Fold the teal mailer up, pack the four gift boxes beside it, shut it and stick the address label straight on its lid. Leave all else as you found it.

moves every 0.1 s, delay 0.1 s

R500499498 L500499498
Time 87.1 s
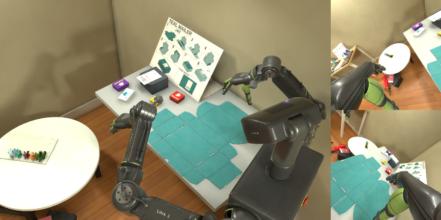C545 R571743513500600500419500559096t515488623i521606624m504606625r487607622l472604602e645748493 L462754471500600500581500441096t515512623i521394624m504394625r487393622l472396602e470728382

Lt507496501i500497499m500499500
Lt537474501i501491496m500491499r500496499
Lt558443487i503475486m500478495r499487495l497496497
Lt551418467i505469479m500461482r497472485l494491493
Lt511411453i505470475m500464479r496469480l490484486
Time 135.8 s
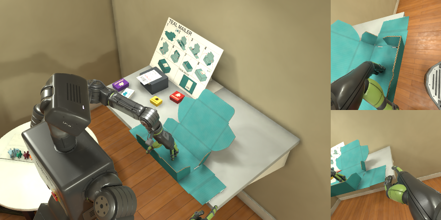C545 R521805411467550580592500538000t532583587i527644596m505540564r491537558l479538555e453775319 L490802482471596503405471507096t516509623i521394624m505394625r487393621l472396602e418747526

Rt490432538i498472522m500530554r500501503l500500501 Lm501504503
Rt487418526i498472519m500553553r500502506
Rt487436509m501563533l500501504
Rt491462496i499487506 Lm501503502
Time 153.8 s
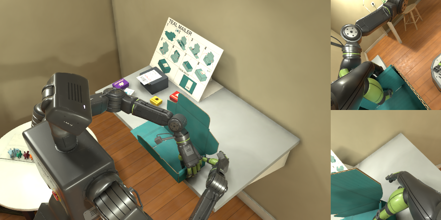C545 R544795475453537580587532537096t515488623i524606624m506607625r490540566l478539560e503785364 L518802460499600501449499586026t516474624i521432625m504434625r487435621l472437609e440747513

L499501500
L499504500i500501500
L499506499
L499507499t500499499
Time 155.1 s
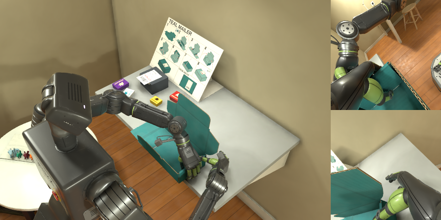C545 R544795475453537580587532537096t515488623i524606624m506607625r490540566l478539560e503785364 L518806460499600500449499586028t516477624i521432625m504435626r487437622l472440610e440749512

Lt502475493i500511497m500503498
Lt503467488i499516495m500506497
Lt503471489i499515495r501504498
L499499499t503472490i499517495m500509497r501507498l500502499
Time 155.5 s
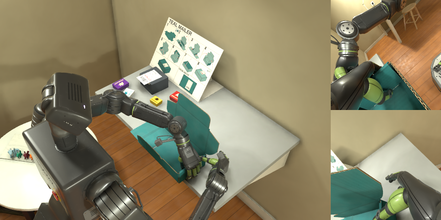C545 R544795475453537580587532537096t515488623i524606624m506607625r490540566l478539560e503785364 L518806460499600500449499586022t516472624i521434625m504435625r487437622l473436610e440749512

Lt503476491i500518495m500510497r501507498
Li500516495m500509497
Lt503483493i500515495m500507498r500502500
Lt503482493m501507498
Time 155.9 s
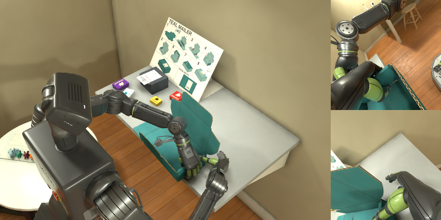C545 R544795475453537580587532537096t516488623i524606624m506607625r490540566l478539560e503785364 L518806460499600500449500586004t516460621i521441624m504441623r488443621l473438609e440749512

Lt503481492
Lt503479491i498515494m501508497r500503499
Rt498501500
hold
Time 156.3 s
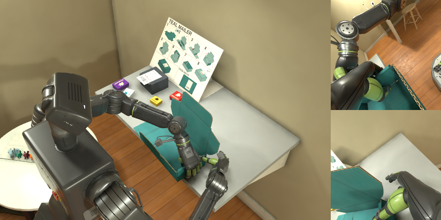C545 R544795475453537580587532537096t516488623i524606624m506607625r490540566l478539560e503785364 L518806460500600500449500586004t516461622i521442624m505442624r488443621l473438609e440749512

hold
R503502502500502499500
R506506504500504499500t497500499
R505511503500504499500
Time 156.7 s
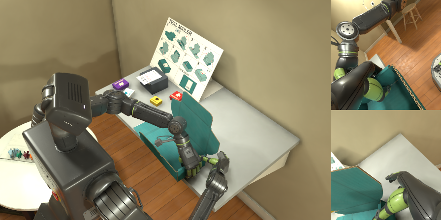C545 R546795476455537581588532535096t517485622i524606624m506607625r490540566l478539560e503785365 L518806460500600500449499586004t515461622i520442624m505443624r488443621l473438609e440749512

R502514501
R499512500t492505502
R499508500499500499500t489505502
Rt488506502
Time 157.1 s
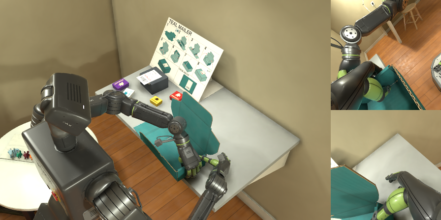C545 R547798476457536582589532533096t524477617i524606624m506607625r490540566l478539560e502786366 L518806460499600500449499586004t515461622i520442624m505443624r488443621l473438609e440749511

Rt486508503
Rt485508503
Rt482509503 Lt504478491i500515495m500509497r500503499
Rt480509503 L499497501
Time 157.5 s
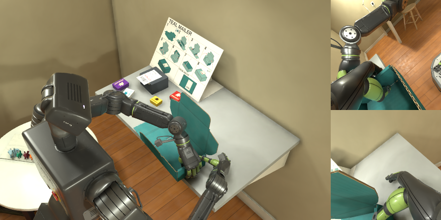C545 R547798477456537582589533533096t523475616i524606624m506607625r490540566l478539560e502786366 L518806460499600500449499586004t515461622i520442624m505443624r488443621l473438609e440749511

Rt481509503
Rt481510503 Lt504476490i500516494m500510496
Rt480511502
Rt480512502
